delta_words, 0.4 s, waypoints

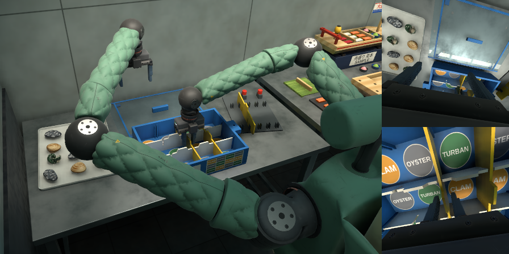R 22 868 1022, 0 100 0, 91 0 41, 28. L -199 676 1170, 0 100 0, 91 0 41, 110. Base. Camera 929, 2 61 79, 100 -4 0

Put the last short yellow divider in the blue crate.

R right 15 up 88 away 13 tipaway 0 L right 0 tipaway 0 B500500500
